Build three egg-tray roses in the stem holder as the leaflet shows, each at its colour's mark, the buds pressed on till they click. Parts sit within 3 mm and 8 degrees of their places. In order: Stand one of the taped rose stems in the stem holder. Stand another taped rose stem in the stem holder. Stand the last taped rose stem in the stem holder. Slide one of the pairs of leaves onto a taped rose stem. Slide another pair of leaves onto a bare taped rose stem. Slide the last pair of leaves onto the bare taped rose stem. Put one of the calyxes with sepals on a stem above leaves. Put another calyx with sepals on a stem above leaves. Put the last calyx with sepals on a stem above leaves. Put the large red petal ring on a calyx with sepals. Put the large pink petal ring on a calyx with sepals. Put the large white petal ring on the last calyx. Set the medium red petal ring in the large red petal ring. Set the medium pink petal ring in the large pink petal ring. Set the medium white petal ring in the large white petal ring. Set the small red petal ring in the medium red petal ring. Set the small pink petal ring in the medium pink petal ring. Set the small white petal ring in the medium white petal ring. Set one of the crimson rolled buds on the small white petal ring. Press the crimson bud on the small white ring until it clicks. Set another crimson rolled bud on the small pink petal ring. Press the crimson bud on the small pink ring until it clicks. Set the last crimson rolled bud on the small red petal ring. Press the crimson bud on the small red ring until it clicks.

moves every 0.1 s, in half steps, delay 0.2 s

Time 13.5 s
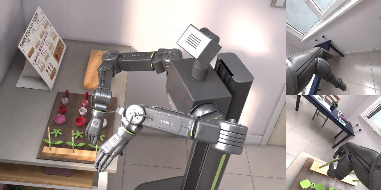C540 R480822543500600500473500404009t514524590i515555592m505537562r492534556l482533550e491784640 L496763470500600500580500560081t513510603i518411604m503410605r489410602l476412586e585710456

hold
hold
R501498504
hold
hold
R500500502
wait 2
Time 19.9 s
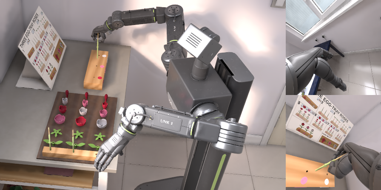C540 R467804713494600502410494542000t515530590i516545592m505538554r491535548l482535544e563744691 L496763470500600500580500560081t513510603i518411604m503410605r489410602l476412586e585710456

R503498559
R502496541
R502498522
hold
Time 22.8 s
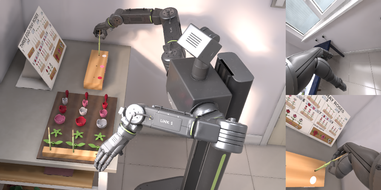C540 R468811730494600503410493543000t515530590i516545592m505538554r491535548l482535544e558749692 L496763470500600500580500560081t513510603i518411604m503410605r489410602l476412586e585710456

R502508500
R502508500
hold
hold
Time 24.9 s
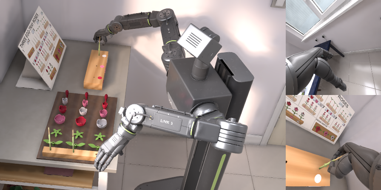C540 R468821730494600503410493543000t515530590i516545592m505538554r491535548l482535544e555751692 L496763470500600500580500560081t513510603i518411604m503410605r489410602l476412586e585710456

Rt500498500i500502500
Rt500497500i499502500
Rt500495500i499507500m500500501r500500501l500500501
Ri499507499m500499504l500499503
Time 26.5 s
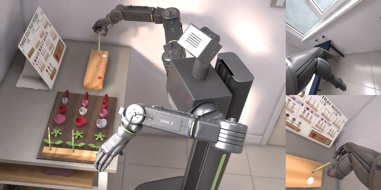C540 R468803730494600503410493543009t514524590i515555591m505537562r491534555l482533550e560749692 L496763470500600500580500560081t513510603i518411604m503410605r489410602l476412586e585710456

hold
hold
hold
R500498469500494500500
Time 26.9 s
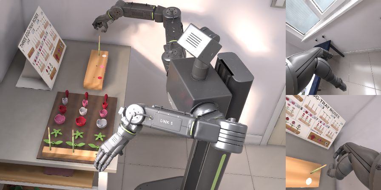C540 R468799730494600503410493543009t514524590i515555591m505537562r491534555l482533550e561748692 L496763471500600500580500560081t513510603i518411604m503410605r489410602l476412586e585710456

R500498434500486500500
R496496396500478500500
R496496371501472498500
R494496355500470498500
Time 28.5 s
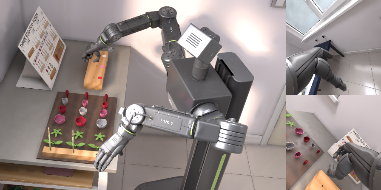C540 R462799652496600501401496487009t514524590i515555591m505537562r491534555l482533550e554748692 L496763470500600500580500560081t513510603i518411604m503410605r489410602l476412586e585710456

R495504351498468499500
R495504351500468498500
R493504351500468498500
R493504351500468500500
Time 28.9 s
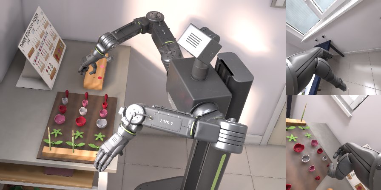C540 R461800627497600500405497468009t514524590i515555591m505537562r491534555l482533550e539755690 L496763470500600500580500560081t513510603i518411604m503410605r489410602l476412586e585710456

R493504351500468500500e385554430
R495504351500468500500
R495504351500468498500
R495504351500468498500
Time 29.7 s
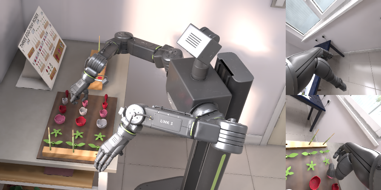C540 R457801578500600500423500436009t514524590i515555591m505537562r491534555l482533550e502772665 L496763470500600500580500560081t513510603i518411604m503410605r489410602l476412586e585710456

R495504357500468500500
R495502375500472500500
R495502400498478500500
R499502438498486500500
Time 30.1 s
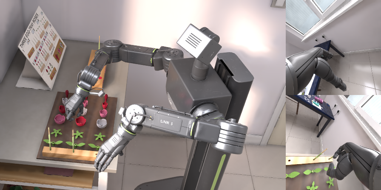C540 R456802554500600500436501423009t514524590i515555591m505537562r491534555l482533550e490772646 L496763470500600500580500560081t513510603i518411604m503410605r489410602l476412586e585710456

R499500471
hold
hold
hold
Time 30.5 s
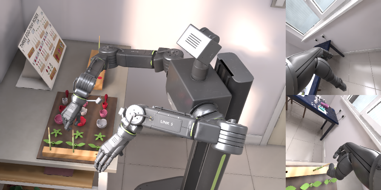C540 R455803543500600500442501418009t514524590i515555591m505537562r491534555l482533550e486773634 L496763470500600500580500560081t513510603i518411604m503410605r489410602l476412586e585710456

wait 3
R501500504
hold
R501500504
hold
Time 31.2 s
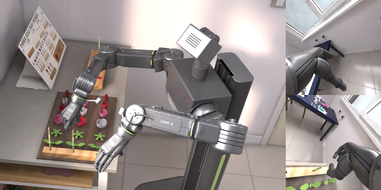C540 R455803543500600500442500418009t514524590i515555591m505537562r491534555l482533550e487773634 L496763470500600500580500560081t513510603i518411604m503410605r489410602l476412586e585710456

hold
R503520503
R503540503
R503558503
R500564502
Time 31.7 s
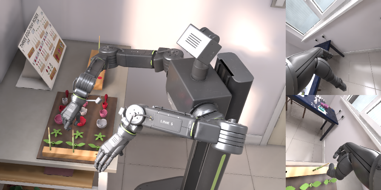C540 R455803544500600500442500418009t514524590i515555591m505537562r491534555l482533550e487773635 L496763470500600500580500560081t513510603i518411604m503410605r489410602l476412586e585710456

R502564501
R502560501
R502552501
R502542501
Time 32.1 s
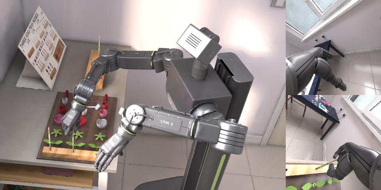C540 R455814544500600500442500418009t514524590i515555591m505537562r491534555l482533550e488778635 L496763470500600500580500560081t513510603i518411604m503410605r489410602l476412586e585710456

R502526501
hold
hold
hold
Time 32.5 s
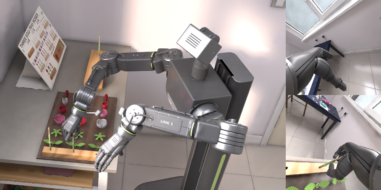C540 R455821544500600500442500418009t514524590i515555591m505537562r491534555l482533550e489782635 L496763470500600500580500560081t513510603i518411604m503410605r489410602l476412586e585710456

hold
R500498502t500505500i500495500
R500498500
hold
Ri500495500
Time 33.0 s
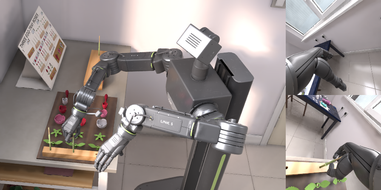C540 R455822544500600500442500418006t514526590i515553591m505537562r491534555l482533550e489782635 L496763470500600500580500560081t513510603i518411604m503410605r489410602l476412586e585710456

hold
Rt500501500i500495500
Rt500503500i500495500
Rt500504500
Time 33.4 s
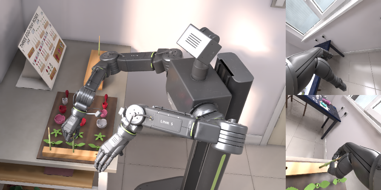C540 R455822544500600500442500418001t514529590i515547592m505537562r491534555l482533550e489782635 L496763470500600500580500560081t513510603i518411604m503410605r489410602l476412586e585710456

Rt500501499i500499499
Rt501502498i501497497m500500498r500500498l501500498
R500490502m500500497
R500474502t501505498i501495498r500500498
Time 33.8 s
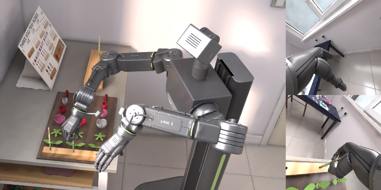C540 R455822544500600500442500418000t514530591i516546592m505537562r491534555l482533550e489782635 L496763470500600500580500560081t513510603i518411604m503410605r489410602l476412586e585710456

R502458501m500500497r500500498l500500498e494478500
R502450501t500503499i500497499r500500498e491472498
R501444506500504500500m500500498r500500498
R503440512500508500500r500501498l500501499
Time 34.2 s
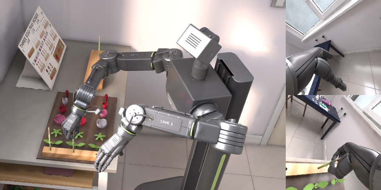C540 R455818544500600500442500418000t515530590i516545592m505537558r491534553l482533547e489781635 L496763470500600500580500560081t513510603i518411604m503410605r489410602l476412586e585710456

R503440538500514500500
R507450579500522502500
R509462615499528502500
R510474636499532502500
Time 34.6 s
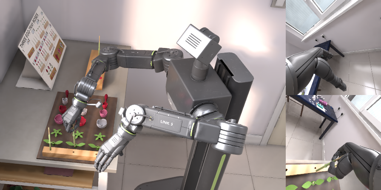C540 R455808547500600500438500421000t515530590i516545592m506537557r492535550l482534546e488776637 L496763470500600500580500560081t513510603i518411604m503410605r489410602l476412586e585710456

R510482644498532500500
R510490646500530500500t501504499i501496498e567478617
R510494646502528500500m500500499r500500499l500500499e574472611
R512498645502528500500t501505498i501495497m500500498e583468607
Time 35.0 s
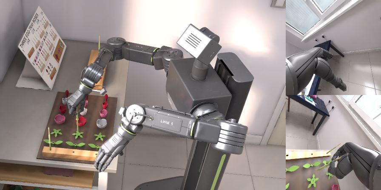C540 R456804568498600498425497433000t515530590i516545592m506537557r492535550l482534546e494773654 L496763470500600500580500560081t513510603i518411604m503410605r489410602l476412586e586710456

R512498645500530502500t500505498r500501498
R512500647500530502500l500501499
R512500647500532502500m500500499
R510500646500532500500
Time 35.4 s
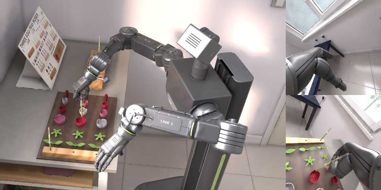C540 R458803592497600499416497446000t515530590i516545592m506537555r492535549l482534545e508768672 L496763470500600500580500560081t513510603i518411604m503410605r489410602l476412586e585710456

R510500644500532500500
R512498644500530500500
R512498644500530502500t501503499i501496498
R512498645500530502500i501497498m500500501r500499501l501499501
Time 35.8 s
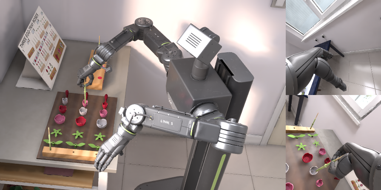C540 R460804616496600499407496462000t514530590i516545592m506537554r492536548l481535544e526762685 L496763470500600500580500560081t513510603i518411604m503410605r489410602l476412586e585710456

R512498644500532502500m500500502
R512498644500532502500r500499502e591462516
R512498644500532502500l500500501e585470511
R512498644500530502500i500496498
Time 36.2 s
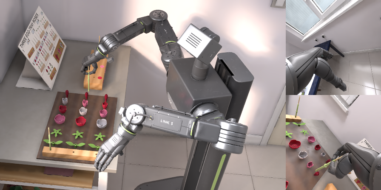C540 R462804639495600499402495479000t515530591i516545592m506537556r492535549l482534545e544753691 L496763470500600500580500560081t513510603i518411604m503410605r489410602l476412586e585710456

R512500644500530502500t500504498
R512500644500530502500m500500499r500501499l500500499
R512498644500528502500i501495497r500501498
R511498642500524502500m500500498
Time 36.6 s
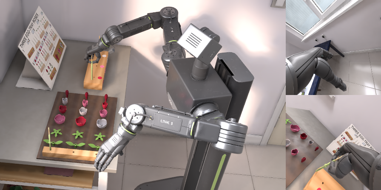C540 R463804663494600500400494496000t515530591i516545592m506537556r492535550l482534546e557748692 L496763470500600500580500560081t513510603i518411604m503410605r489410602l476412586e585710456

R510496636e529496499
R511498625t501505498l500501499
R509498609
R509498593502502500500
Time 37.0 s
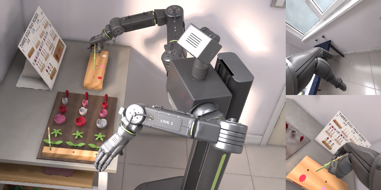C540 R465804686493600500401493508000t514530590i516545592m506537554r492535549l482534545e563745692 L496763470500600500580500560081t513510603i518411604m503410605r489410602l476412586e585710456

R506496573
R505496554
R504498534
R504498517
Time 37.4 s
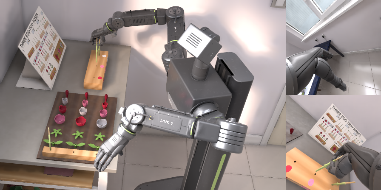C540 R466804701493600500401493509000t515530590i516545592m506537554r492535549l481535544e565747692 L496763470500600500580500560081t513510603i518411604m503410605r489410602l476412586e585710456

Rt501504499i501496498
Rt501503499i501497498m500500501l501499501
Rm500500502r500500501
hold
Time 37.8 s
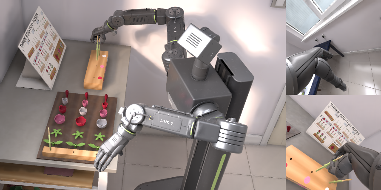C540 R466804705493600501401493509000t515530591i516545592m506537554r492535549l481535544e565747692 L496763470500600500580500560081t513510603i518411604m503410605r489410602l476412586e585710456

Rm500500502r500499502l500500501
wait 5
R503498497
hold
hold
hold
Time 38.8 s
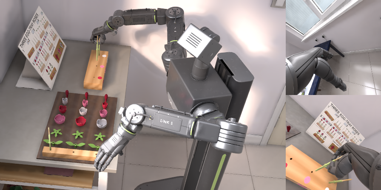C540 R466804704493600501401493509000t515530591i516545592m506537557r492534551l482534545e565747692 L496763470500600500580500560081t513510603i518411604m503410605r489410602l476412586e585710456

R503506497
R503514497
R503520495
R501522496
R501522496
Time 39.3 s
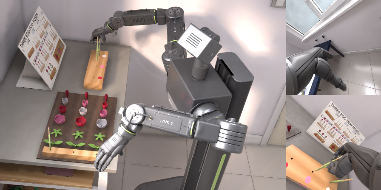C540 R467805704494600501401494509000t515530591i516545592m506537557r492534551l482534545e565747692 L496763470500600500580500560081t513510603i518411604m503410605r489410602l476412586e585710456

R501524498
R501520498
R502518500
R504514499
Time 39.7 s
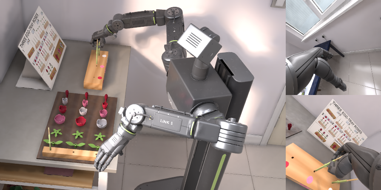C540 R466809704493600501401493509000t515530591i516545592m506537557r492534551l482534545e564748692 L496763470500600500580500560081t513510603i518411604m503410605r489410602l476412586e585710456

R504510499
R504508499
R502508500
R502508500
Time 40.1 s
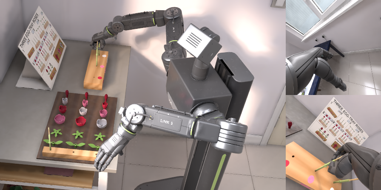C540 R466812704493600501401493509000t515530591i516545592m506537557r492534551l482534545e563748692 L496763470500600500580500560081t513510603i518411604m503410605r489410602l476412586e585710456

R502508500
hold
hold
hold
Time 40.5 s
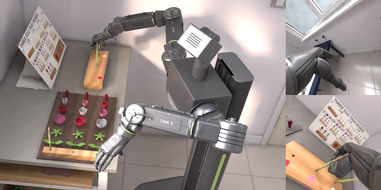C540 R466813704493600501401493509000t515530591i516545592m506537557r492534551l482534545e563748692 L496763470500600500580500560081t513510603i518411604m503410605r489410602l476412586e585710456

R501498498
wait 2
R502502500
R504506499
R504512499
R501518498
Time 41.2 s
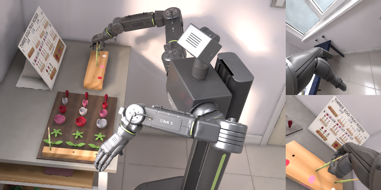C540 R466814704493600501401493509000t515530591i516545592m506537557r492534551l482534545e562748692 L496763470500600500580500560081t513510603i518411604m503410605r489410602l476412586e585710456

R501524498
R502528500
R504526499
R504522499
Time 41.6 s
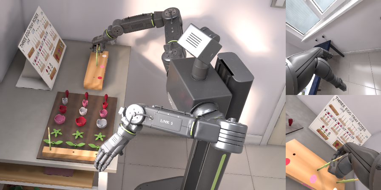C540 R466817703494600501401494509000t515530591i516545592m506537557r492534551l482534545e561749692 L496763470500600500580500560081t513510603i518411604m503410605r489410602l476412586e585710456

hold
R502506500
hold
hold
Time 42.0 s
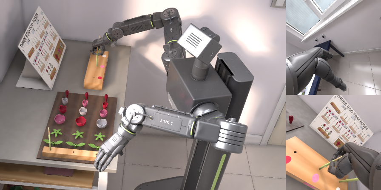C540 R466821703493600501401493509000t515530591i516545592m506537557r492534551l482534545e560749692 L496763471500600500580500560081t513510603i518411604m503410605r489410602l476412586e585710456

hold
Rt500501499i500498499
Rt500500501i500499500
R502498500t500499500i500501500
Rt500498500i500502500
Rt500498500i500503500
Rt500497500i500503500
Rt500495500i499508500m500500502r500500502l500500501
Rt500497500m500500504r500499502
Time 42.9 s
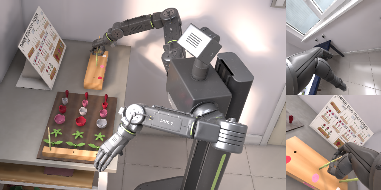C540 R466821704493600501401493509001t515528591i516547592m506537557r492534551l482534545e560750692 L496763470500600500580500560081t513510603i518411604m503410605r489410602l476412586e585710456

Rr500499503l500500501
Rm500500503l500500501
R502484500r500500502l500500501
R502460500l500500501
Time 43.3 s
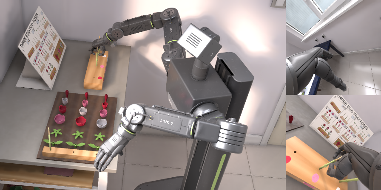C540 R466821704493600501401493509009t515524591i515555592m506537560r492534553l482534546e560749692 L496763470500600500580500560081t513510603i518411604m503410605r489410602l476412586e585710456

R501432498r500500501l501499503
R501410498r500500501
R503400497l500500501
R504402499l500500501e522496498
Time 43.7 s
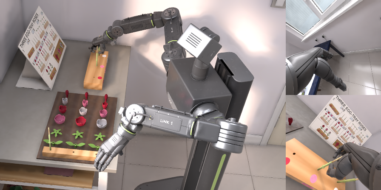C540 R466816704494600501401493509009t515524591i515555592m506537562r492534555l482534548e561749692 L496763471500600500580500560081t513510603i518411604m503410605r489410602l476412586e585710456

R502420500e514496499
R502450500e510502499
Re502498500
hold
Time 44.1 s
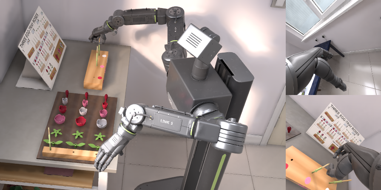C540 R466801703493600501401493509009t515524591i515555592m506537562r492534555l482533550e565747692 L496763470500600500580500560081t513510603i518411604m503410605r489410602l476412586e585710456

hold
hold
R497498472500496500500
R490498443500494500500
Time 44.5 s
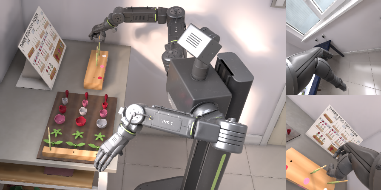C540 R466798703493600501401493509009t515524591i515555592m506537562r492534555l482533550e565747692 L496763470500600500580500560081t513510603i518411604m503410605r489410602l476412586e585710456

R482498405500488500500
R476498382500486500500
R475500368500484498500
R473498362500482498500
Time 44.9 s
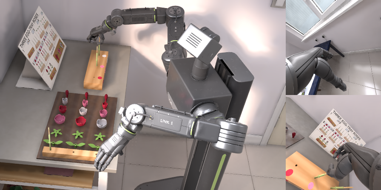C540 R464798694494600501400494505009t515524591i515555592m506537562r492534555l482533550e564746692 L496763471500600500580500560081t513510603i518411604m503410605r489410602l476412586e585710456

R473498362500482498500
R472500363500482498500
R472500363500482500500
R472500363500482500500
